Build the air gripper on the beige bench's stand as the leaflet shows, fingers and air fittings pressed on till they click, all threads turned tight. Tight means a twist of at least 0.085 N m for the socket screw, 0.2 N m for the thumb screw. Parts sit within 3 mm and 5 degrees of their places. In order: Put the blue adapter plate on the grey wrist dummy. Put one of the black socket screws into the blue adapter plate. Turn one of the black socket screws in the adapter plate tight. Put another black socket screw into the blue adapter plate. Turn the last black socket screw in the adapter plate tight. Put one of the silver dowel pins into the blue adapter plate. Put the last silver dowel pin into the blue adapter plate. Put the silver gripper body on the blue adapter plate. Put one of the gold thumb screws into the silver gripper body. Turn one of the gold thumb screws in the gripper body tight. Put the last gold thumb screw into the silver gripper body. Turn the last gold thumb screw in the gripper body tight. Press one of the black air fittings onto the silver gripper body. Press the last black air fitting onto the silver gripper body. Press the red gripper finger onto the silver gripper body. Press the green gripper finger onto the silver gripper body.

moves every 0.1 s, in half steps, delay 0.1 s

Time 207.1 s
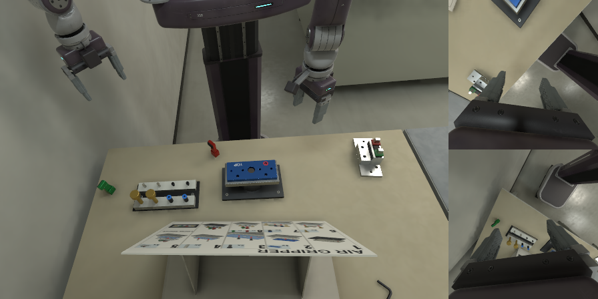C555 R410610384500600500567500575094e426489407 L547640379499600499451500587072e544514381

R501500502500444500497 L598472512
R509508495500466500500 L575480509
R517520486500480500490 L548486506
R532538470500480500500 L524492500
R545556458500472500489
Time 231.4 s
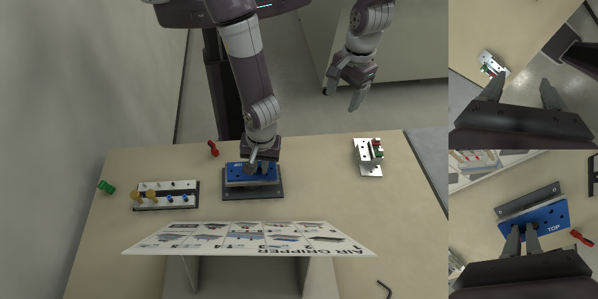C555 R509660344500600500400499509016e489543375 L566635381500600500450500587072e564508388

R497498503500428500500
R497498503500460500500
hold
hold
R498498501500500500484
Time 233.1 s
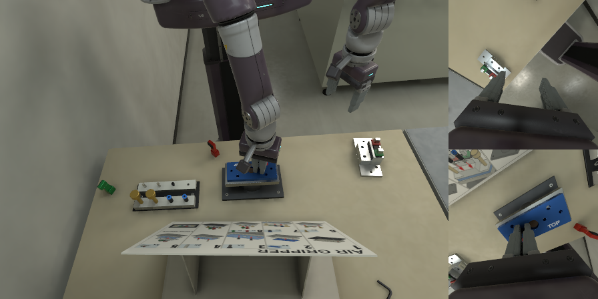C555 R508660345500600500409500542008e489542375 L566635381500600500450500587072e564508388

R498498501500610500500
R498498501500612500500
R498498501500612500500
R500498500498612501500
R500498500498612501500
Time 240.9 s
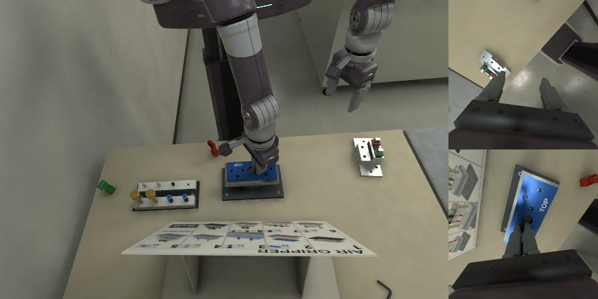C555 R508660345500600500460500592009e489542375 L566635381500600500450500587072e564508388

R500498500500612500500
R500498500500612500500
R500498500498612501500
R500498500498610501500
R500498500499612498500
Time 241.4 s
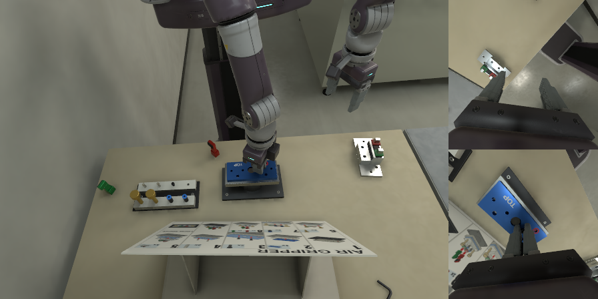C555 R508660345499600500558500581009e489542375 L566635381500600500450500587072e564508388

R499498498499612498500
R499498498499610498500
R499498498498610501500
R499498498498612501500
R499498498497612500500
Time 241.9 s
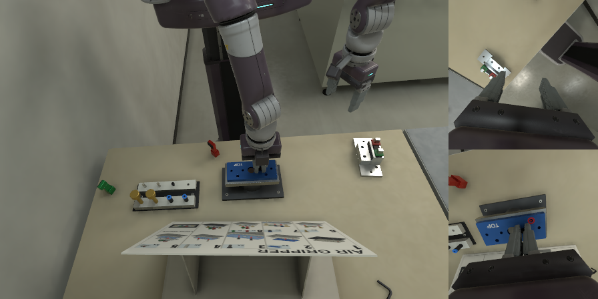C555 R509660345499600501600501493009e490543375 L566635381500600500450500587072e564508388

R497498497497612500500
R497498497497612500500
R496498498497612500500
R496498498497612500500
R496498498498612501500
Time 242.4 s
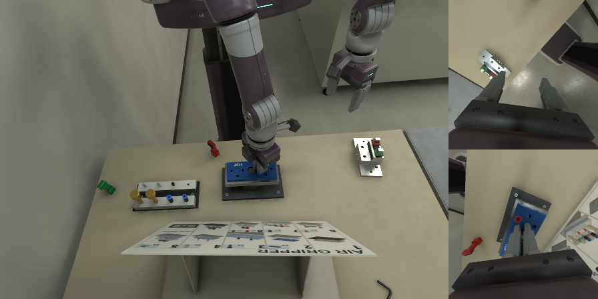C555 R509660345500600500544500410009e490543375 L566635381500600500450500587072e564508388

R496498498498610501500
R496498501497610500500
R496498501497608500500
R496498501498592501500
R496498501498570501510
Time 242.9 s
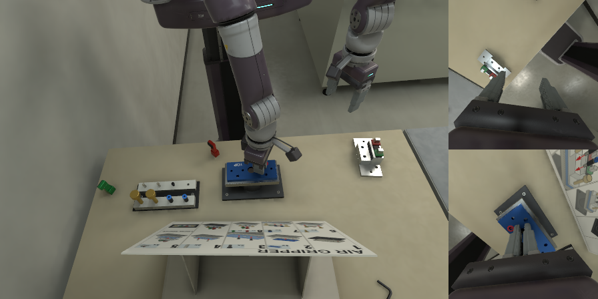C555 R509660345500600500449500414009e489543375 L566635381500600500450500587072e564508388

R496498501500538500507
R497498503500512500500
hold
hold
hold
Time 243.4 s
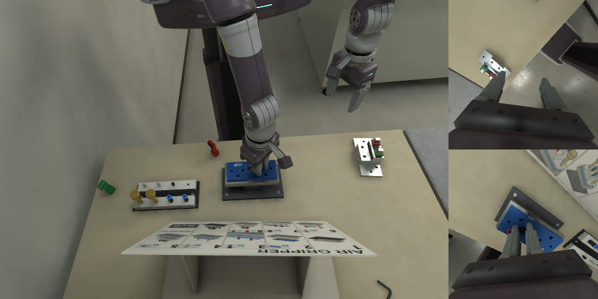C555 R509660345500600500430500429016e489542375 L566635381500600500450500587072e564508388

hold
hold
R498498501500478500500
R498498501500452500500
R498500501500424500500
R497500503500404500500
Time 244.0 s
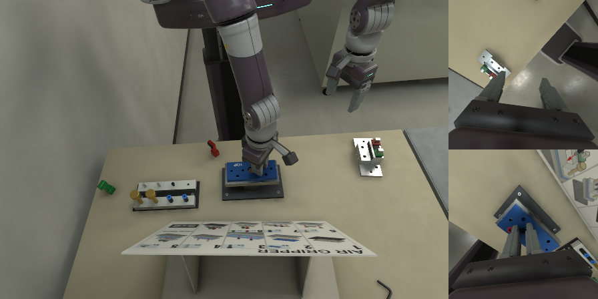C555 R509660344500600500448500415016e489543375 L566635381500600500450500587072e564508388

R497498503500394500500
R498496501500392500500
R498498501502392499500
R498498501502390499500
R497498503500390500500
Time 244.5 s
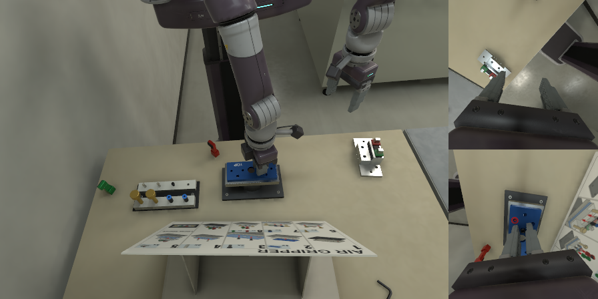C555 R509660345500600500542500409016e489543375 L566635381500600500450500587072e564508388

R498498501500392500500
R498498501500392500500
R498498501502392499500
R497498503502392499500
R497498503500392500500
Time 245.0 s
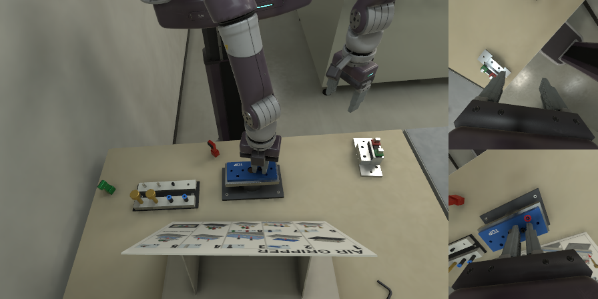C555 R509660345500600500599500486016e489543375 L566635381500600500450500587072e564508388

R498498501500390500500
R498498501500390500500
R498498501500392500500
R497498503500392500500
R498498501500392500500
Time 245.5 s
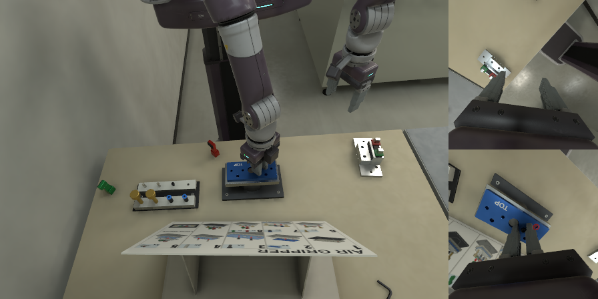C555 R509660344500600500564500576016e489543375 L566635381500600500450500587072e564508388

R498498501500392500500
R498498501500392500500
R497498503500392500500
R497498503500390500500
R498498501500394500500
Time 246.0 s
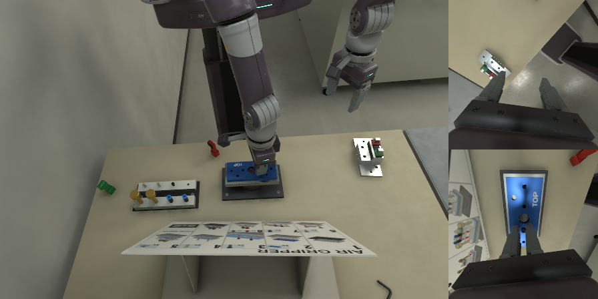C555 R509660345500600500470500595016e489542375 L566635381500600500450500587072e564508388

R498498501500414500500
R498498501500438500500
R498498501500466500500
hold
hold
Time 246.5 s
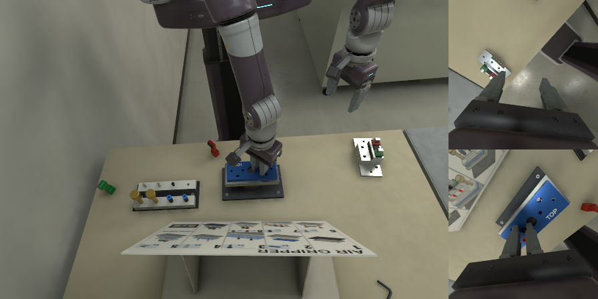C555 R509660344499600500422500563016e490543375 L566635381500600500450500587072e564508388

R497498503500502500484
hold
R498498501499500498500
hold
hold
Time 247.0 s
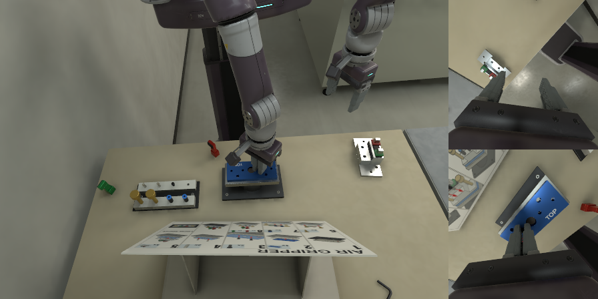C555 R508659345500600500422500563008e489542375 L566635381500600500450500587072e564508388

hold
R498500501500524500500
R498500501500552500500
R498500501500580500500
R498500501500600500500
R498500501500610500500
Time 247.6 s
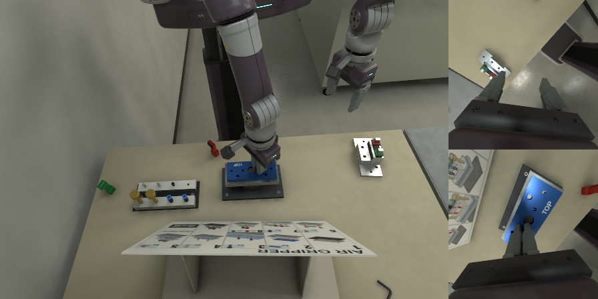C555 R508660345500600500448500585008e489542375 L566635381500600500450500587072e564508388

R498500501500612500500
R500500500500612500500
R500500500500612500500
R500500500498612501500
R500500500497612500500
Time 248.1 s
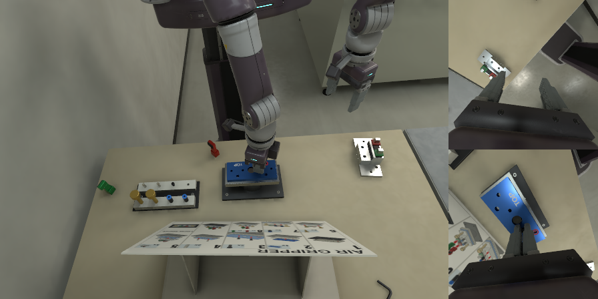C555 R508660345500600500546500589008e489543375 L566635381500600500450500587072e564508388

R499500498499610498500
R499500498499610498500
R499500498500612500500
R499500498498612501500
R499500498497612500500
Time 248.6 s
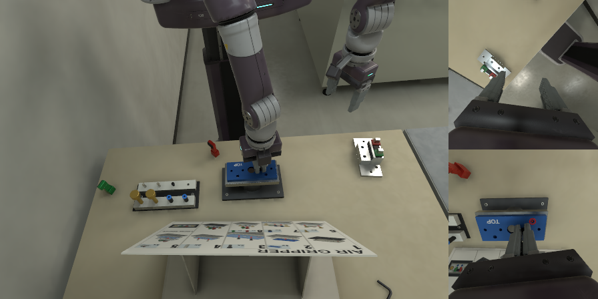C555 R509660345500600501600500507008e489543375 L566635381500600500450500587072e564509388

R499500498497612500500
R497500500499614498500
R497500500499614498500
R498500501500614500500
R498500501498612501500
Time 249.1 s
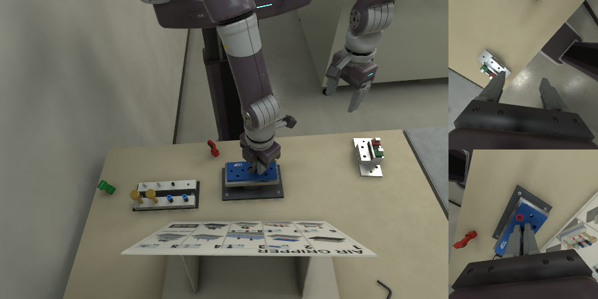C555 R508660345500600500557500418009e489542375 L566635381500600500450500587072e564509388

R500500500498612501500
R500500500500610500500
R500500500500592500500
R499500498500570500500
R497500500498544501500
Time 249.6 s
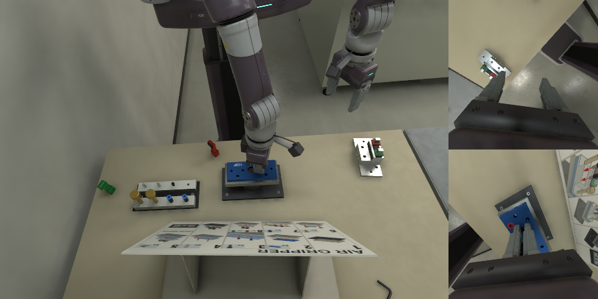C555 R509659345500600500465500406009e489543375 L566635381500600500450500587072e564508388

R497500500497526500500
R497500500499514498500
R497500500500508500500
hold
hold
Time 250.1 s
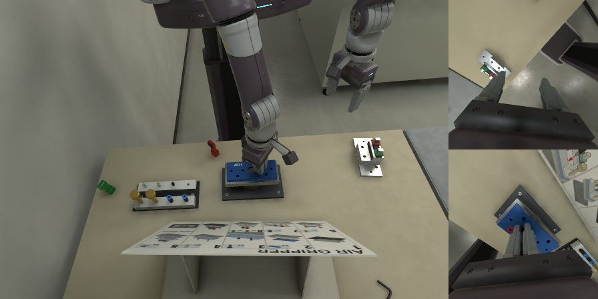C555 R509660345500600500443500418008e489543375 L566635381500600500450500587072e564508388

R497500500499500498510
R497500500499500498509
hold
hold
R498498504
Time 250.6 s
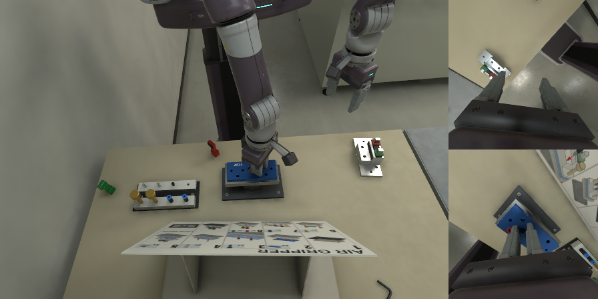C555 R508660344500600500442500418017e489543375 L566635381500600500450500587072e564508388

hold
hold
hold
hold
R498490501
R498484501
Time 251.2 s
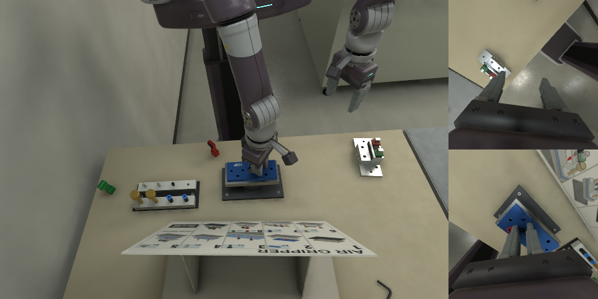C555 R509660344500600500442500418017e489543375 L566635381500600500450500587072e564508388

R498480501
R497482503500496500500
R497488503500476500500
R498494501500452500500
R498498501500424500500e505498493 Le498500501
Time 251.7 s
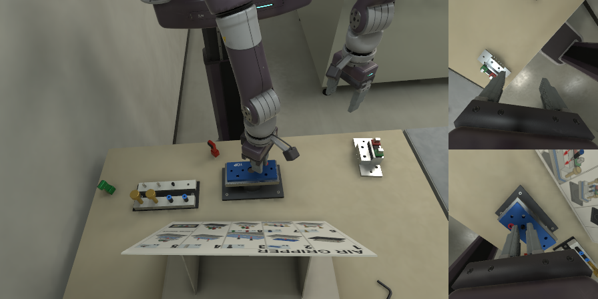C555 R508656345500600500448500414017e489539376 L566635381500600500450500587072e564508388

R498498501500402500500
R498498501500392500500
R498498504500390500500
R497498503500390500500
R498500501500390500500
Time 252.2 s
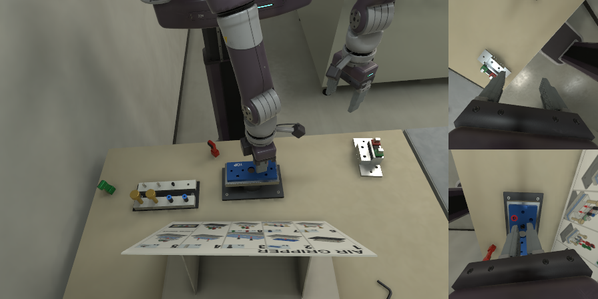C555 R509656345500600500532500405017e489538375 L566635381500600500450500587072e564508388

R498500501501390502500
R497498503501388502500
R498498501502388499500
R498498501502390499500
R498498501500390500500
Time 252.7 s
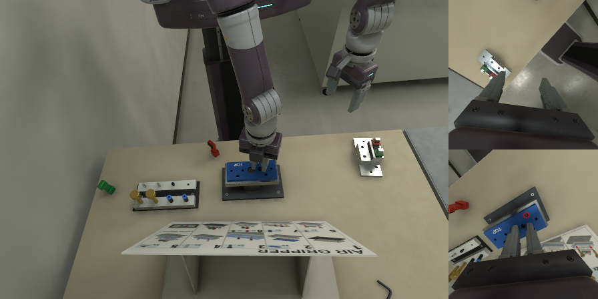C555 R509656345500600500597500478017e489539375 L566635381500600500450500587072e564508388

R498498501500390500500
R497498503500388500500
R497498503500392500500
R498498501500412500500
R497498503500436500500
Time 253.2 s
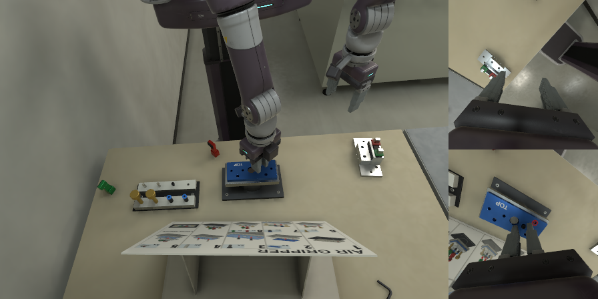C555 R509656345500600500571500571017e489539375 L566635381500600500450500587072e564508388

R489496502500462500500
R476492503500480500500
R454490503500482500500
R433488500500474500500
R415490500500468500500
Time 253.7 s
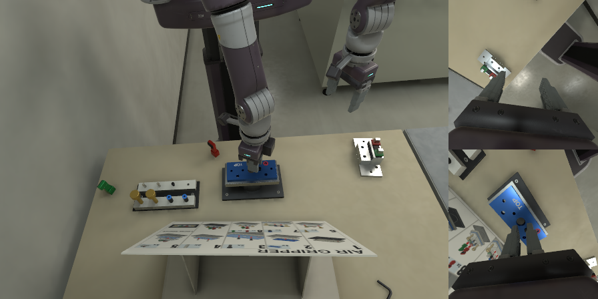C555 R504655345500600500540500592017e487536374 L566635381500600500450500587072e564508388

R408492501500464500503
R403496502500462500500
R402502501501462502500
R405512501501462502500
R406520499500462500500
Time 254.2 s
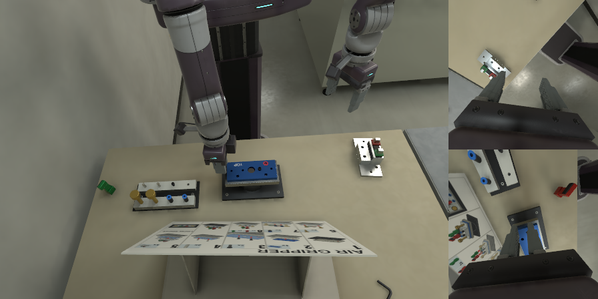C555 R480654344500600500508500600020e471532370 L566635381500600500450500587072e564508388

R408526501498460501500
R406530502498460501500
R409532502500462500500
R412530500500462500500
R426530501498464501500
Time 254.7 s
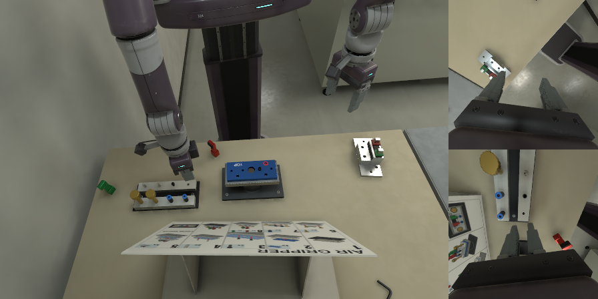C555 R456661344501600500472500596020e454538366 L566635381500600500450500587072e564508388

R443528502498468501500
R466522501500478503500
R484514500498486501500
R494506502498494501500
hold
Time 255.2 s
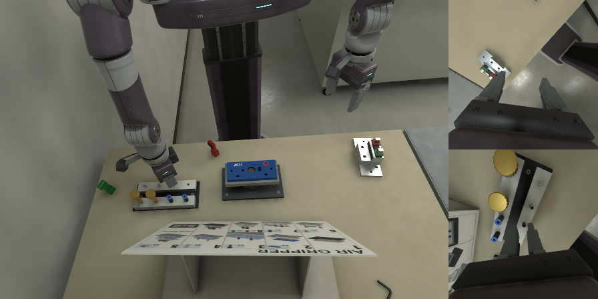C555 R443668343500600500449500586020e444544365 L566635381500600500450500587072e564508388

hold
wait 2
R501498502
hold
R501498502
hold
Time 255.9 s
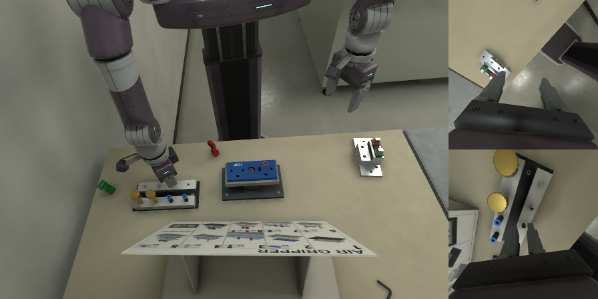C555 R443668343500600500448500586020e444544365 L566635381500600500450500587072e564508388

hold
R500502503
R500508503500500500497
R500514503
R500518503
R501518504
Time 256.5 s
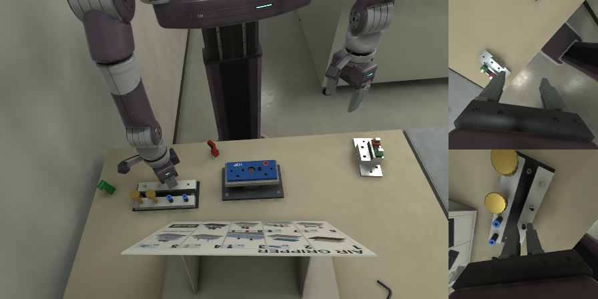C555 R443670343500600500448500586017e444546365 L566635381500600500450500587072e564508388

R500516503
R500512503
R500508503
hold
hold
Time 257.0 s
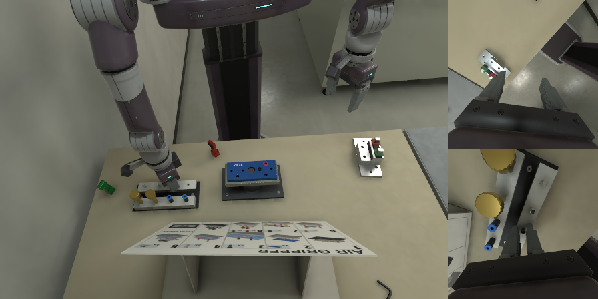C555 R443674344500600500448500586017e444550365 L566635381500600500450500587072e564508388

R500498500500500500483
hold
hold
R500498503
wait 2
R500490503
R501478502
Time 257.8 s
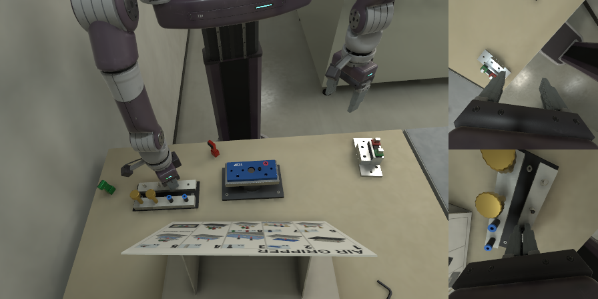C555 R443674344500600500448500586008e444550365 L566635381500600500450500587072e564508388

R507466502500496500500
R515458502500490500500
R527456503500480500500
R538460501500472500500
R548468500500468500500
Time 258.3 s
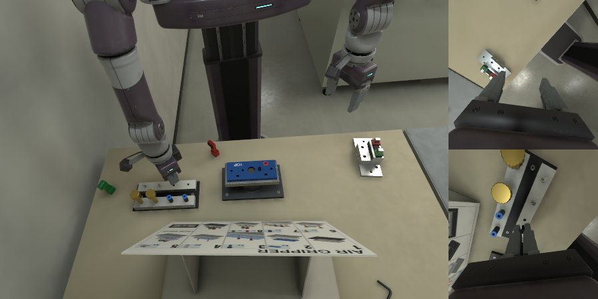C555 R446666344500600500442500581008e447542365 L566635381500600500450500587072e564508388

R555472502502464499500
R556474504502462499500
R555474502499464498500
R555474502499464498500
R555472502502462499500
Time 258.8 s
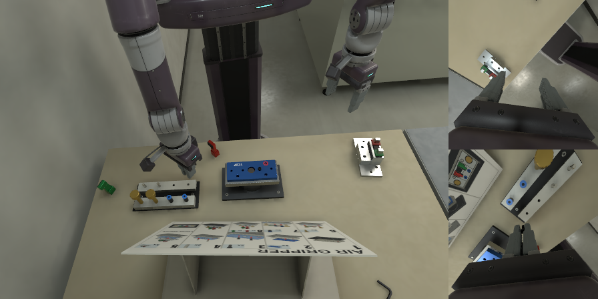C555 R460658344500600500419500559008e458535367 L566635381500600500450500587072e564508388

R555472502502462499500
R555474502500464500500
R555476502500464500500
R554478504502464499500
R555486502502462499500
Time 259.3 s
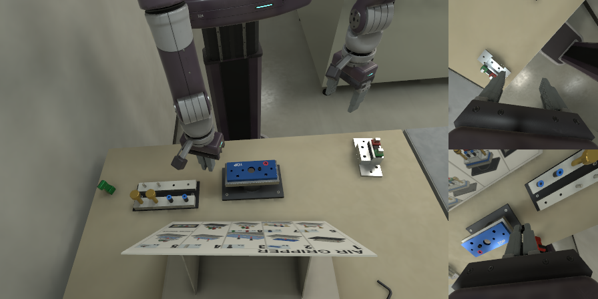C555 R475651344499600500404499528008e468530370 L566635381500600500450500587072e564508388

R558492502500462497500
R558498502499464498500
R556504504500464500500
R549508502500468500500
R540510503500476497500
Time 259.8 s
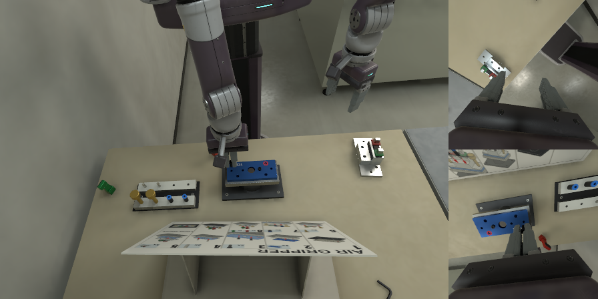C555 R491650345499600500400499494008e479530373 L566635381500600500450500587072e564508388

R523508501500486497500
R510508502499492498500
R504504502
hold
R497498503500500500500
